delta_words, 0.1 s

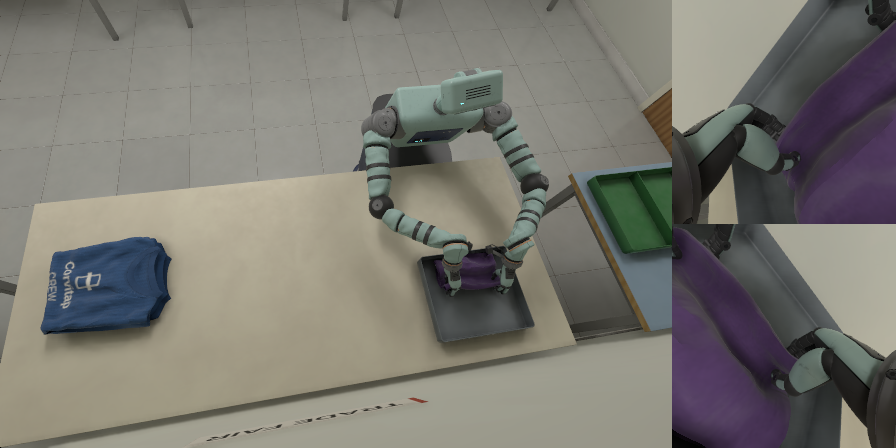R 483 1185 288, -2 100 5, 22 5 -97, 11, tips 14 33 100, 17 52 103, 4 60 104. L 663 1185 296, -1 100 7, -9 -7 99, 19, tips 13 -25 103, 18 -54 104, 4 -59 104. Base. Camera 1202, 6 92 40, 100 -6 0

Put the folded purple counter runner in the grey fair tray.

R away 3 tipaway 1 close 10t500505499i501495499m500495499 L left 1 away 2 tipaway 1 open 1t500502502i500498501m500503501 B500500500
